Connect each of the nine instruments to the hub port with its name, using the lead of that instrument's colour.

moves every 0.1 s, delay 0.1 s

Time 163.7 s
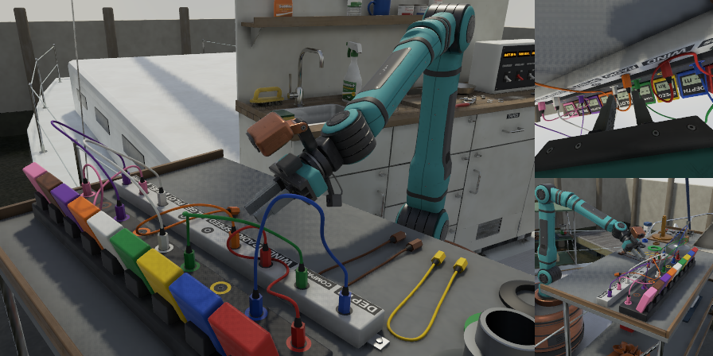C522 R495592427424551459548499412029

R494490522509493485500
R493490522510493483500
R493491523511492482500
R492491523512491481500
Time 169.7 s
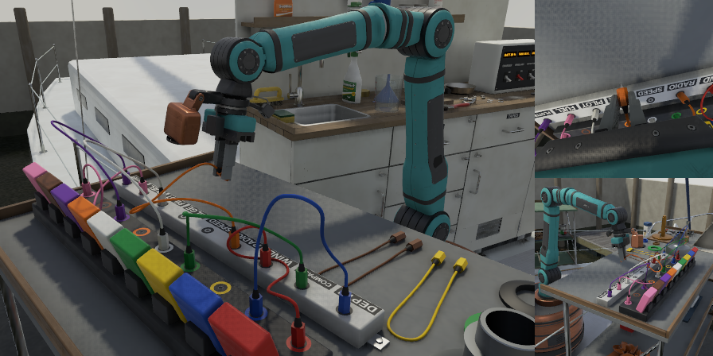C522 R478587459483597483569500428017

R483475479484508518500
R481478479485509518500
R479481478485509519500
R478484478486509520500
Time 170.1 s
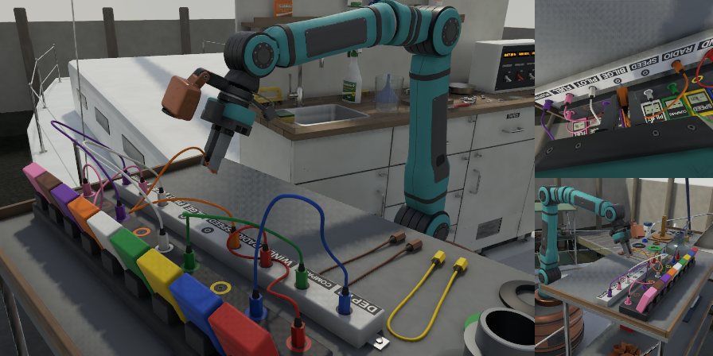C522 R472580452462588470562500421017

R475487477486508520500
R471491476487508520500
R464498473488508520500
R458506471489508519500
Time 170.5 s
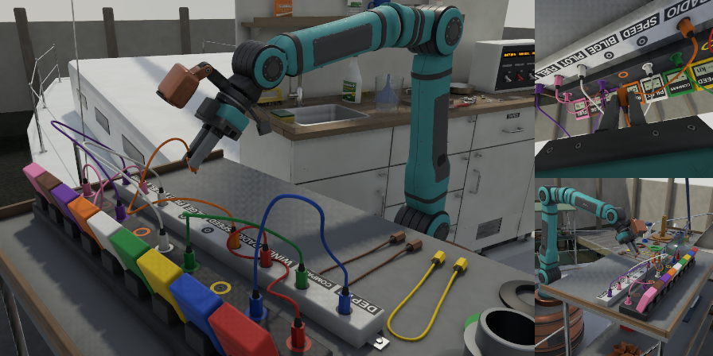C522 R463576445441572463554500416017

R455519470491506516500
R456531472493504511500
R463538477
R471540483498501503500
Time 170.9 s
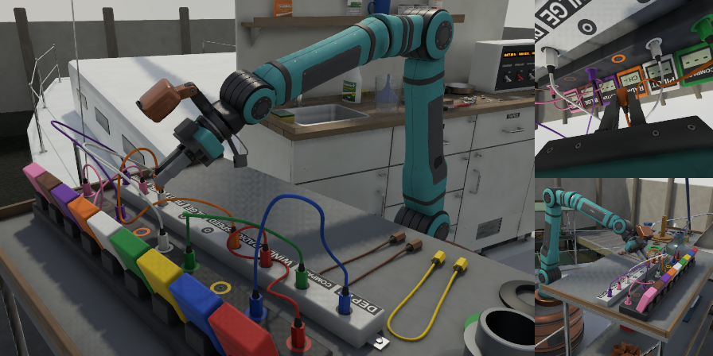C522 R449583435428557461548500412017

R481534489
R488527493
R494517497
hold
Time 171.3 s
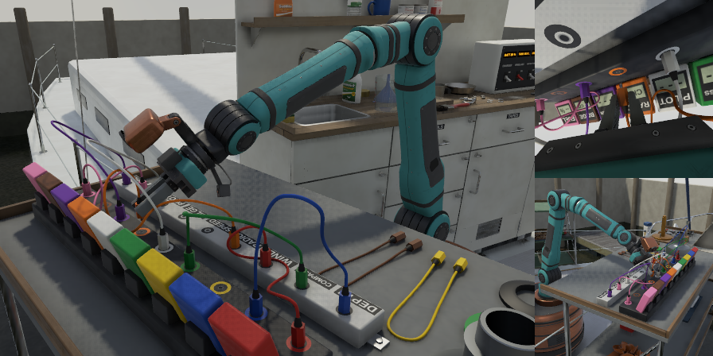C522 R442594431427556460547500412017

hold
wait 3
R501503500
R501507501
R501511501
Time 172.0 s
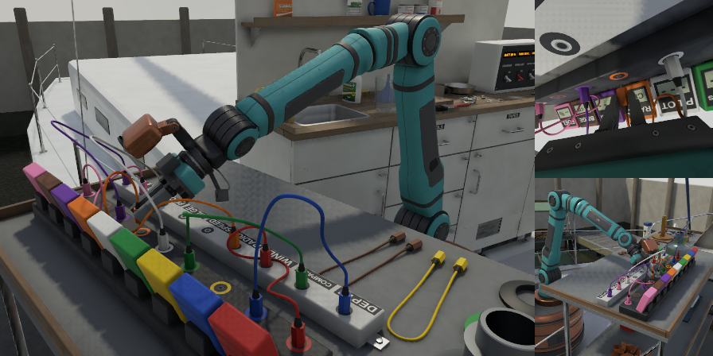C522 R441596431427556460547500412017

R501510501
R501510500
R500511500
R499513499
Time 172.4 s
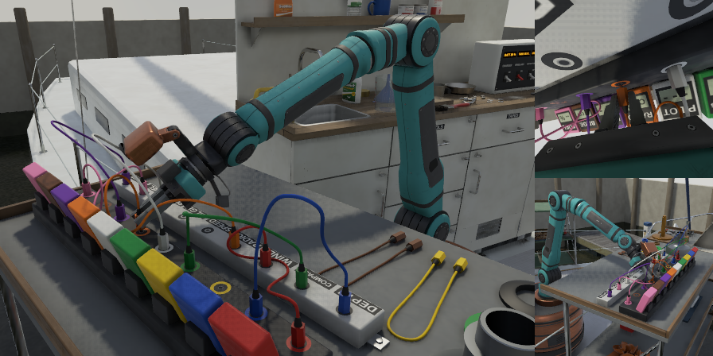C522 R441599431427556460547500412017

R499514499
R499514499
hold
R500504500
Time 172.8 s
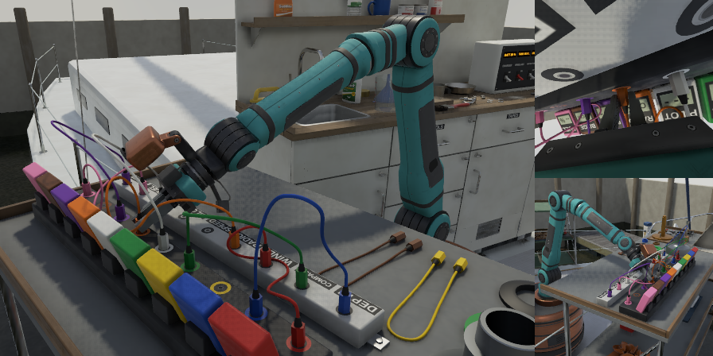C522 R441601431427555460548500412017

R501498500
R501497500
hold
R501497500500500499500
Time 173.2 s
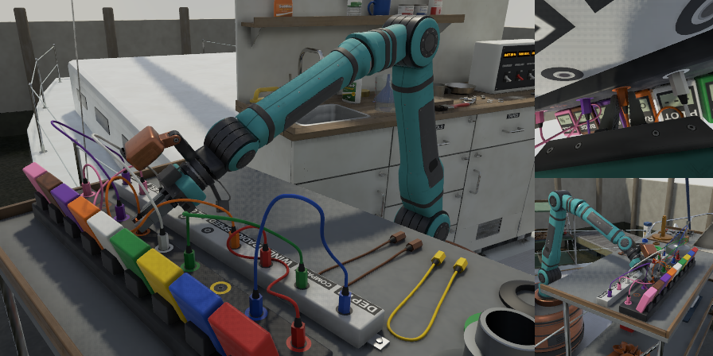C522 R441601431427556460547500412017

hold
hold
hold
hold
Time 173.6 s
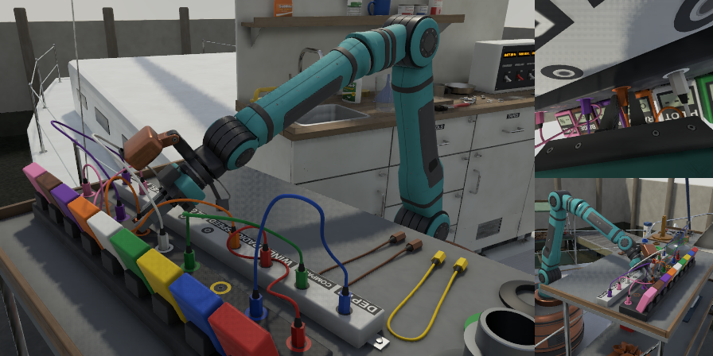C522 R441601431427557461547500412017

R501497500500500500512
hold
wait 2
R505494503
R512486507
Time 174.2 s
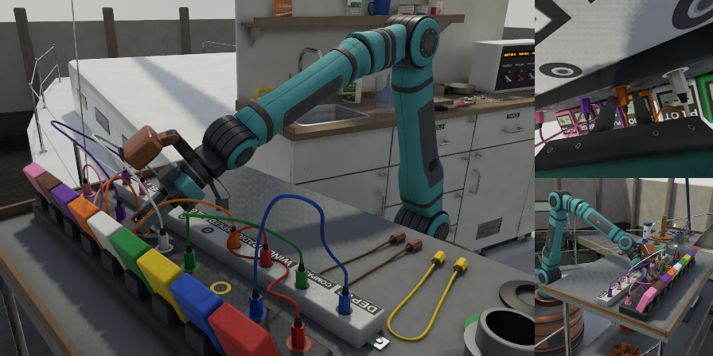C522 R441601431428557461547500412029

R522476512
R530466516
R537459519
R542453522
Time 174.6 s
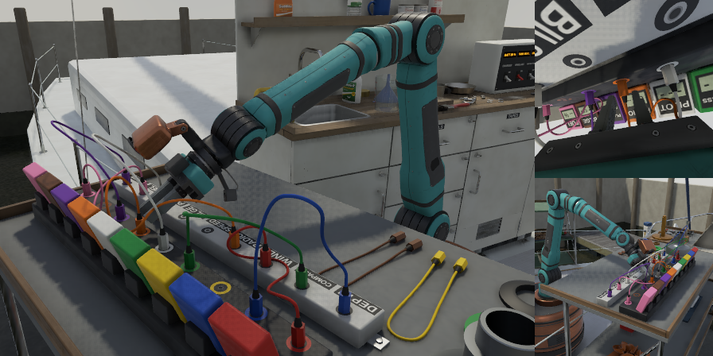C522 R446596434427556461547500412029

R548457520501500498500
R555467514503500495500
R559482506506499490500
R562494499508498485500
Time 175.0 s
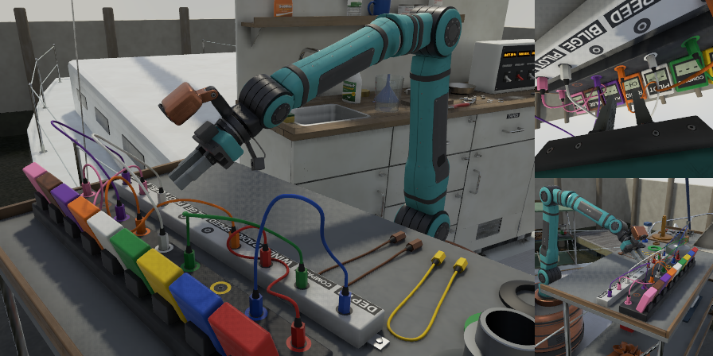C522 R461582440428558461547500412029

R563502495511497481500
R563505493512497478500
R563507492513497477500
R562507492513497477500
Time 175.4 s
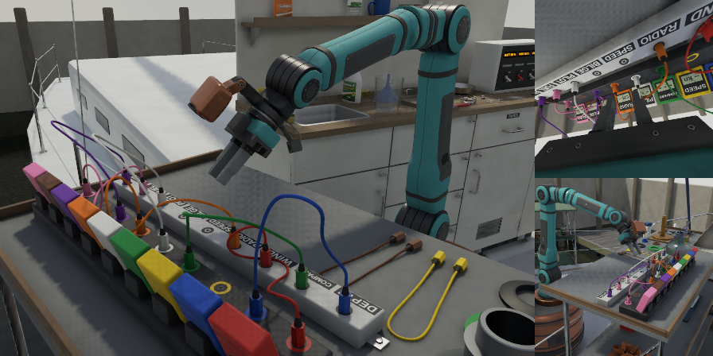C522 R480582440441574467549500413029

R562507493513497478500
R562507493513497478500
R562508493513497478500
R562509492513497478500
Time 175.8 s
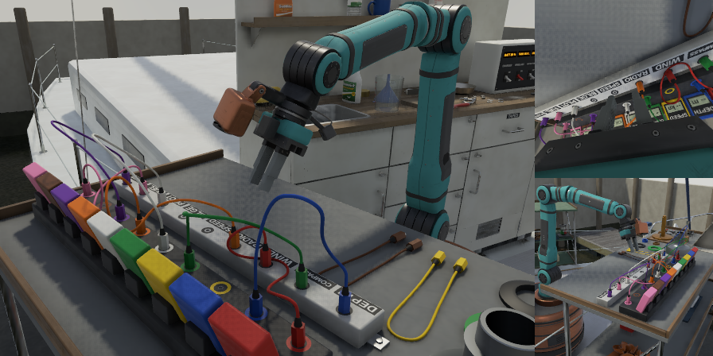C522 R500584437462590477552500415029

R562509492514497478500
R561509492514497478500
R562510492514497478500
R561510493514497478500
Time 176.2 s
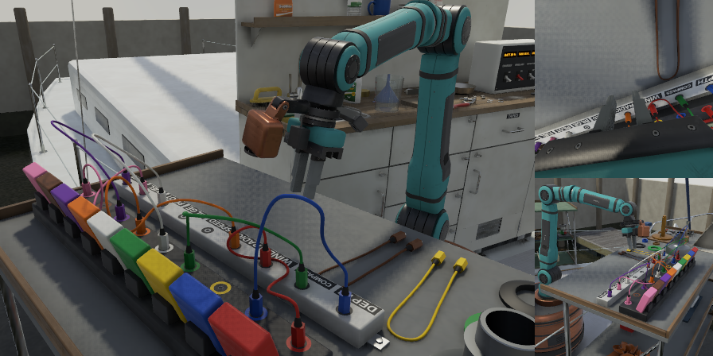C522 R520587435485598491555500416029

R561510493515497478500
R561512493515497478500
R560513492515497479500
R560513493515497479500
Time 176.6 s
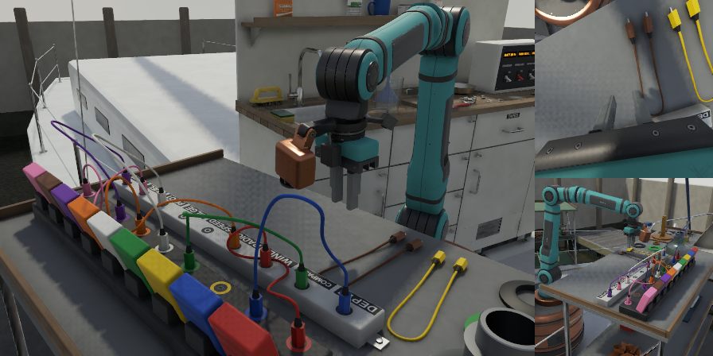C522 R540591432508599506558500418029

R556513493514498480500
R550513494513498482500
R541513496510499486500
R532514497507499490500
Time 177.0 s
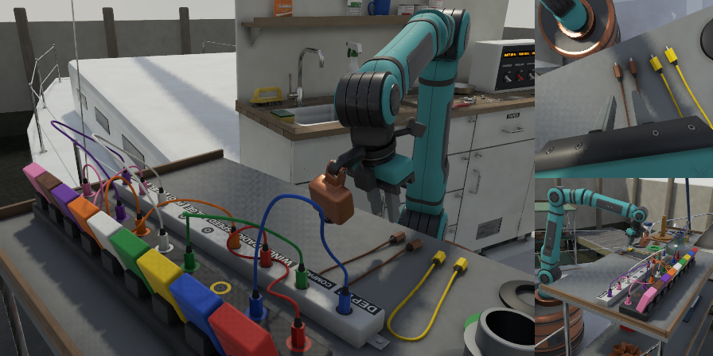C522 R558595430529593522560500420029

R522511499504499494500
hold
R505503500
hold
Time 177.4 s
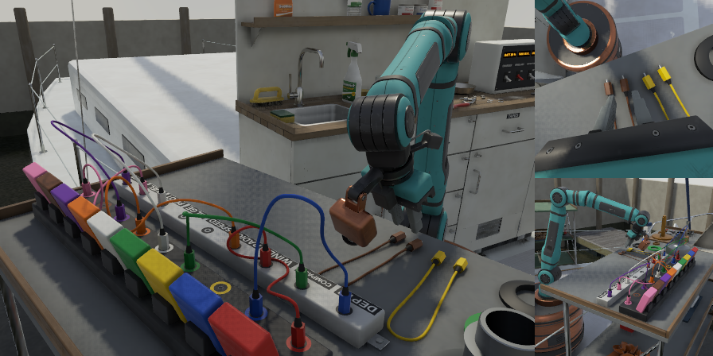C522 R567599429537589529561500421029

hold
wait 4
R499499501
hold
hold
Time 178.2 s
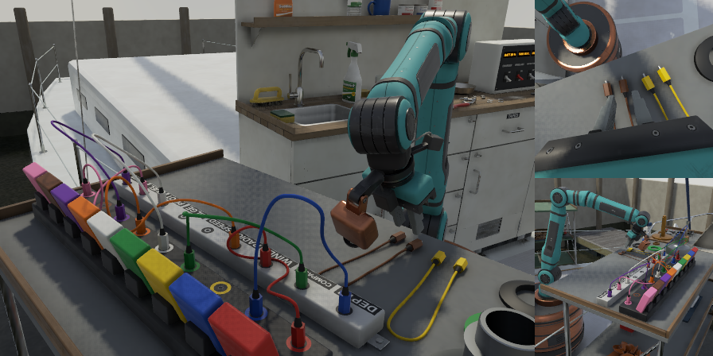C522 R567600429537588529561500421029

hold
hold
R506511505
R511522509
R514529511
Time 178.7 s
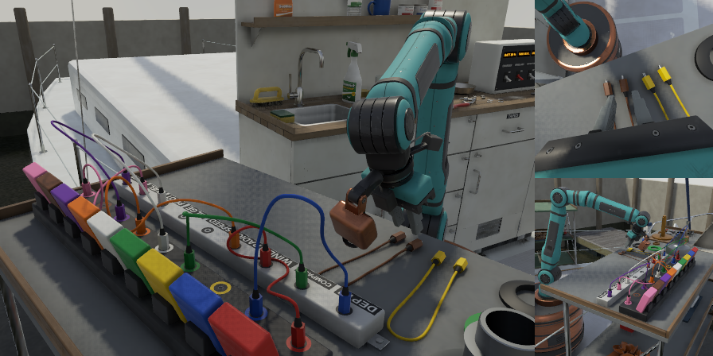C522 R567601429537588529561500421029

R513527510
R510520508
R507513506
R504507503
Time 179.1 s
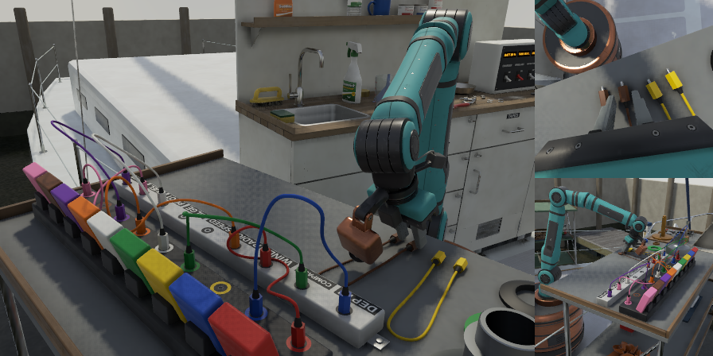C522 R571610432537588529561500421029

R502503502
R501501501
hold
R501499501500500500471
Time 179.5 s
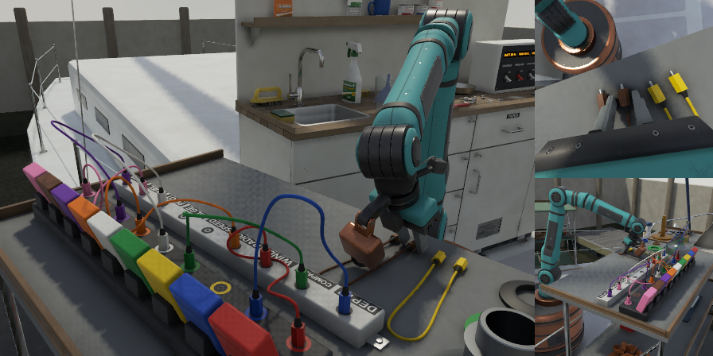C522 R572612433537588529561500421029

hold
hold
hold
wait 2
R497489502
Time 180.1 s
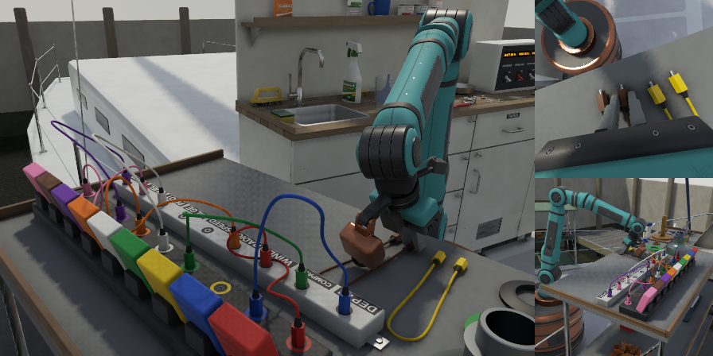C522 R572612433537588529561500421017

R491478503499500502500
R480468506495498506500
R470465508492497510500
R459467511488495514500
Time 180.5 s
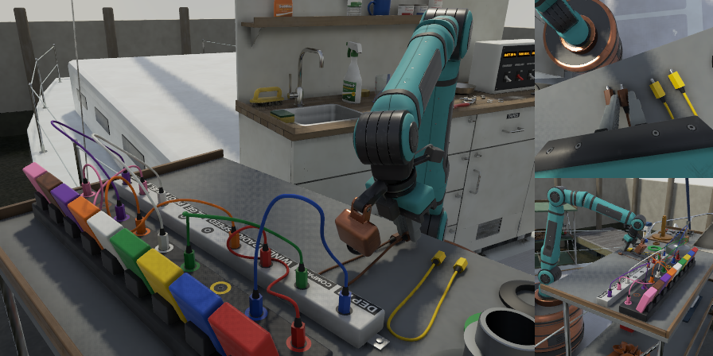C522 R568605434534590527562500422017

R451471513486495517500
R446475514484494519500
R444478514484494519500
R442481514483493519500
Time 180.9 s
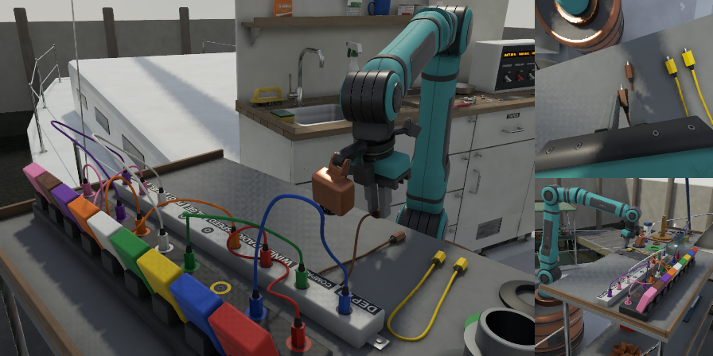C522 R552596438516598513566499425017

R441484514483493519500
R441486515482494519500
R441487515482494519500
R440488514481494518500
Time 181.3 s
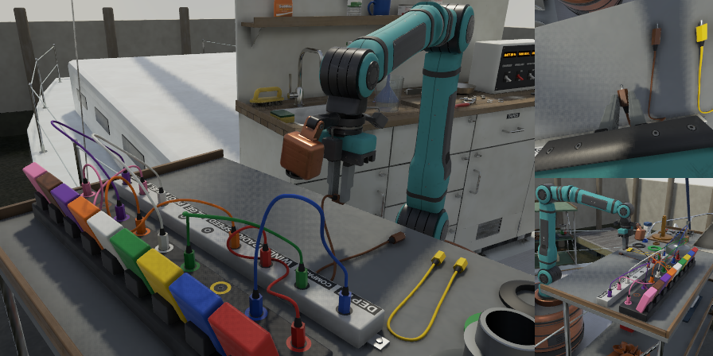C522 R533591442496600495572499430017

R440489514481494518500
R439490513481494518500
R440491513481494517500
R439492513481494517500
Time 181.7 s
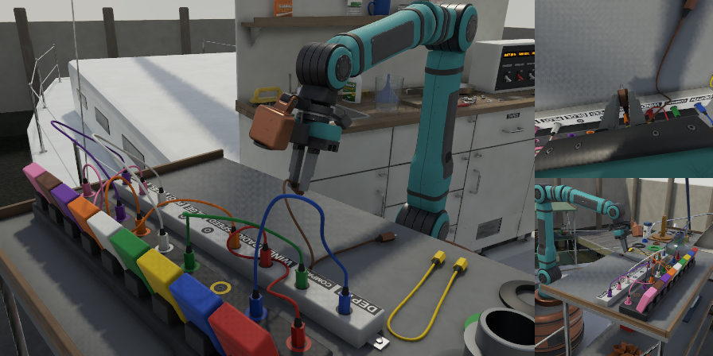C522 R514588446478594473577500436017

R439493513480494516500
R439494512480494516500
R439495510479494516500
R438496509479494515500
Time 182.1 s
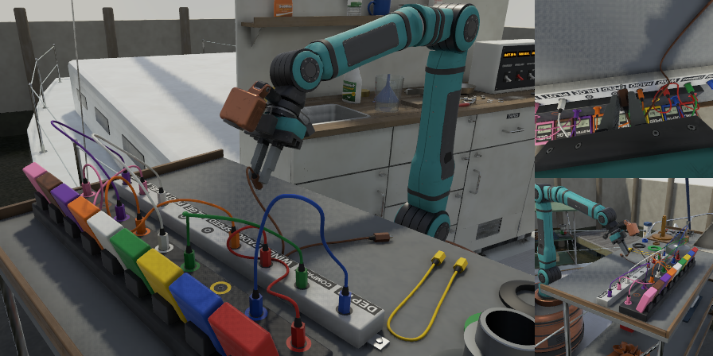C522 R494586450466581452581499442017

R438497508479495515500
R438499505479495514500
R440504502480495514500
R447513497484496511500
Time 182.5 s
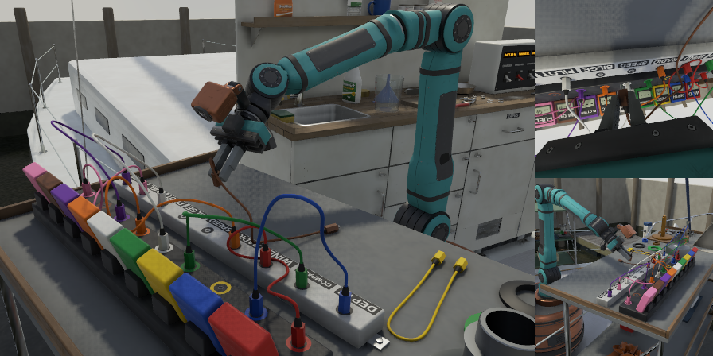C522 R474585451459562433585499448017

R456521494488498508500
R472525492
R485524493
R495516496
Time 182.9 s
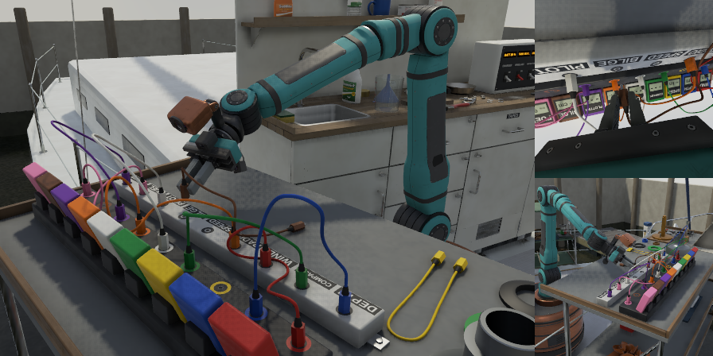C522 R460593449456549424587500450017

hold
hold
hold
R501499500
hold
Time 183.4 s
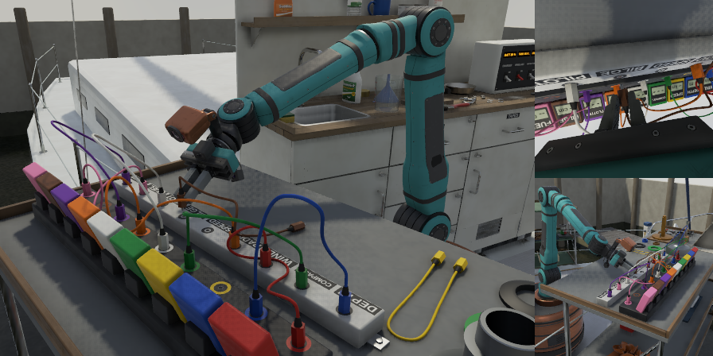C522 R460596449456549424586500450017

hold
hold
R502498500
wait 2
R502503501499499501500
R503507501498499502500
R502511501
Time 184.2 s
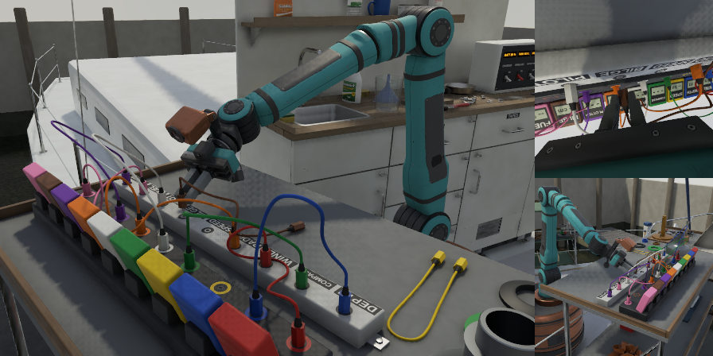C522 R460596448456548424587500450017

R502511501
R501511500
R501511499
R501512498
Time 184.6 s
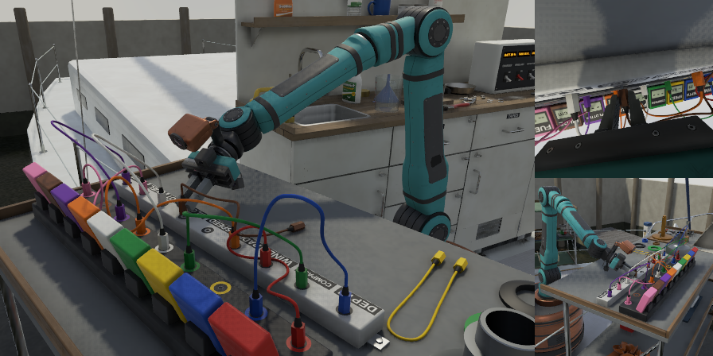C522 R460600449456546423587501450017

R501514498
R500514498
hold
R501504499502500499500
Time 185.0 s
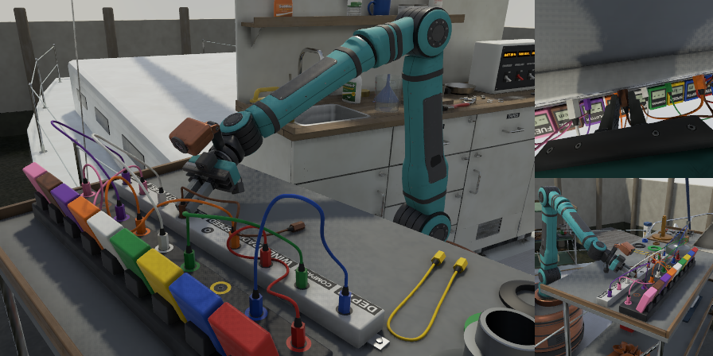C522 R460602449455544422587501450017

R502498500
R502497500
hold
hold
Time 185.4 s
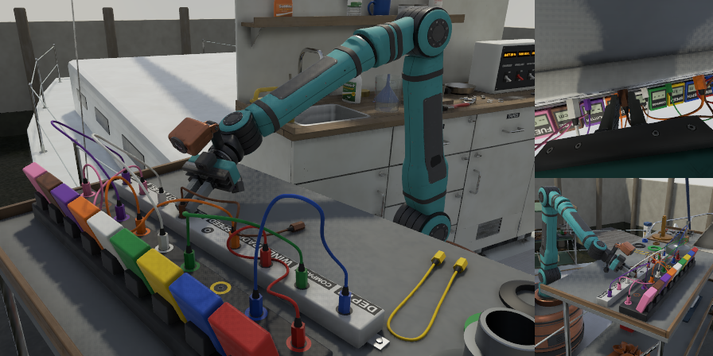C522 R460602449456546423587501450017

hold
R502497500500500500512
hold
hold
hold
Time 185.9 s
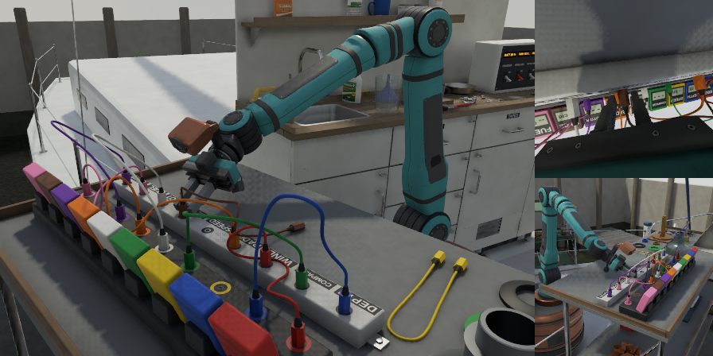C522 R460601448456546423587501450029

R502497502
R506491508
R511484516
R519476524
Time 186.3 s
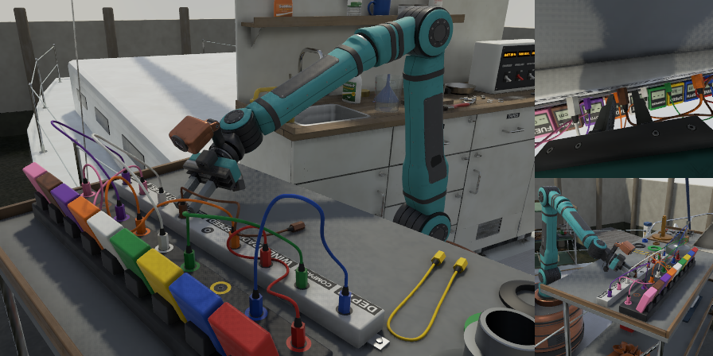C522 R461600449456546423587501450029

R527472526501500499500
R532475518506502496500
R534481508512504493500
R533489499517506490500
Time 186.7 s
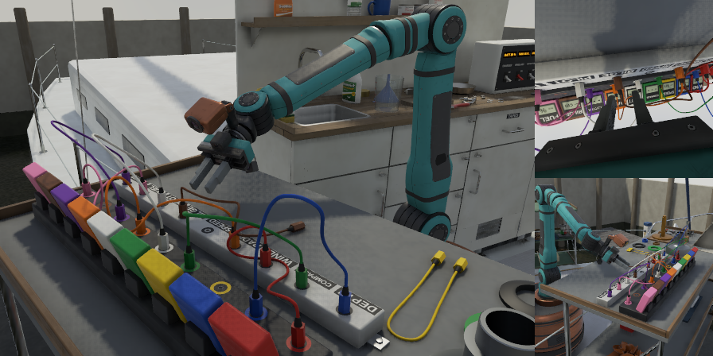C522 R469592457456550425586500450029

R531491496519507488500
R530493496519507487500
R529494497520508487500
R530495497520508486500
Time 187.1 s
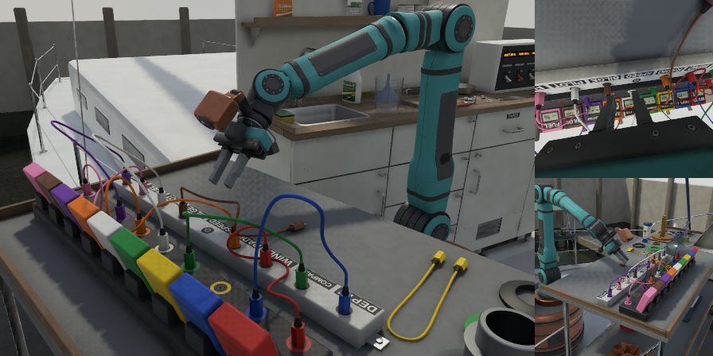C522 R479590455459569440583500444029

R530495496520508486500
R530496496519508485500
R530497495519508485500
R530498495518508484500
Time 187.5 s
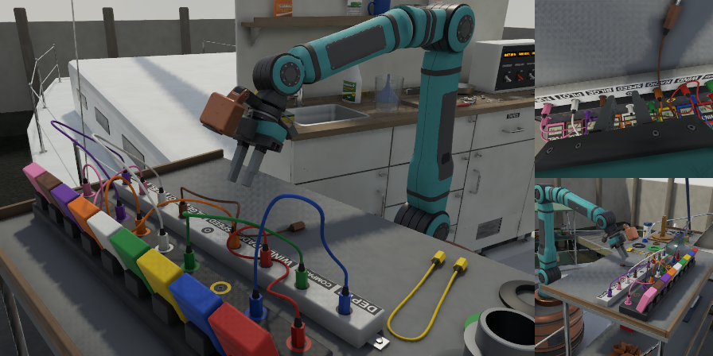C522 R488589454467586460578500437029

R531498494518508484500
R531500495517508484500
R531501494517508483500
R532503494517507483500
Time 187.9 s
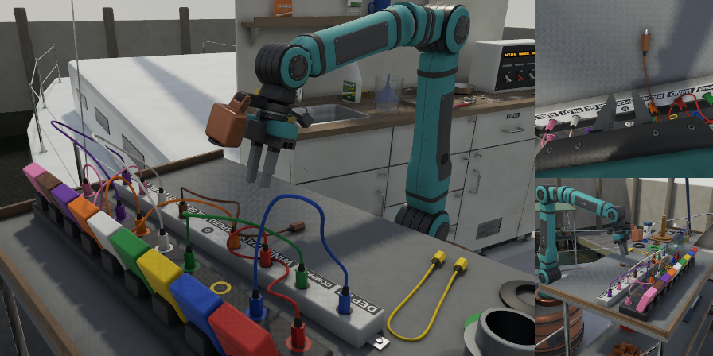C522 R498589452481596481571500430029

R531505494517507482500
R530508494516507482500
R528510495515507481500
R525512496513507482500
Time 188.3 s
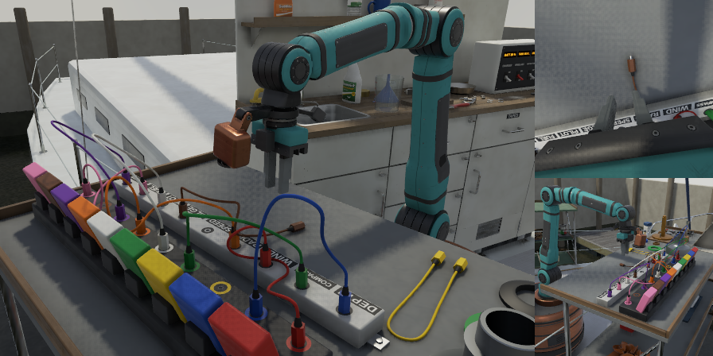C522 R507591450499600500565501424029

R520514497512506484500
R515516498509504488500
R511517499506503492500
R507513499503502495500
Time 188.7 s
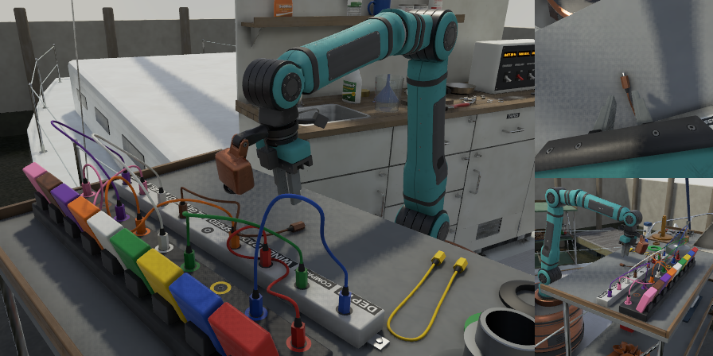C522 R513596449516598513560501420029

hold
hold
hold
hold
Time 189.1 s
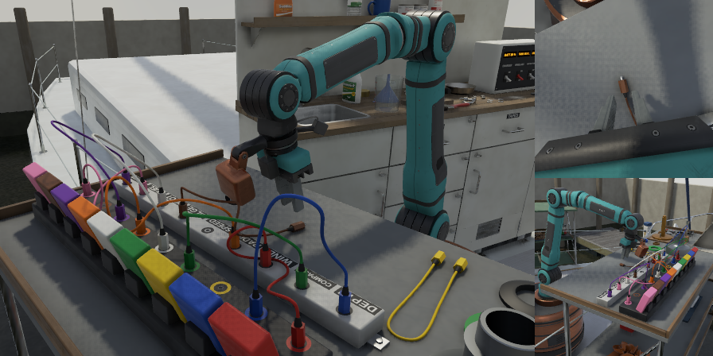C522 R515599448519597514559500419029

R504513503
R506526505500499500500
R507533506
R507530505
R505522504
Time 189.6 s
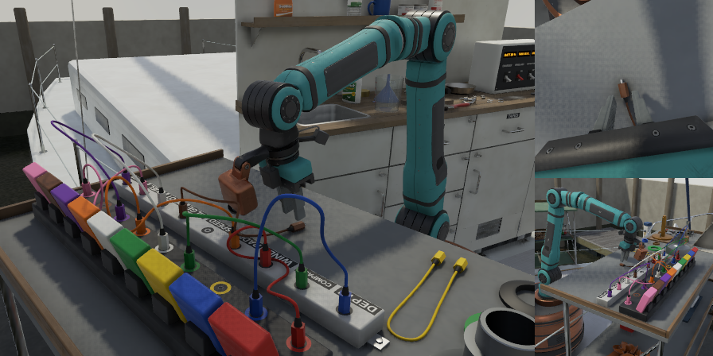C522 R516605450520597514560500420029

R504515503
R503508502
hold
hold
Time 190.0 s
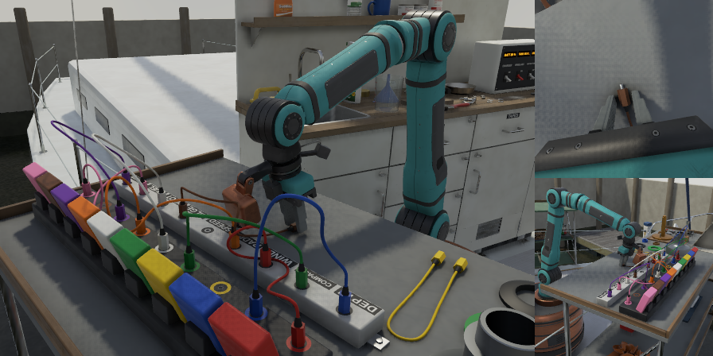C522 R517612450519597514560500420029

R501499500
R501499500500500500472
hold
hold
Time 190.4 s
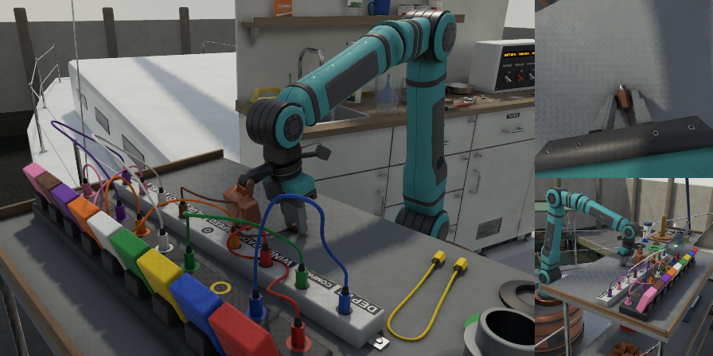C522 R517612450519597514560500420023

hold
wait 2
R499488502
R495477503499500502500
R486464507496498505500
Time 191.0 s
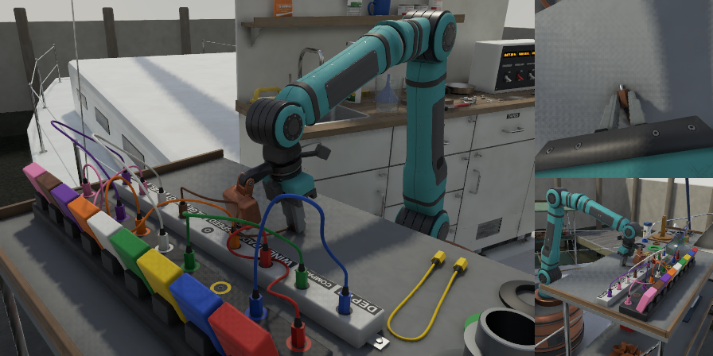C522 R517611451520597515560500420017

R475458511493496509500
R462456517489494513500
R452458521487492516500
R444462524486492517500
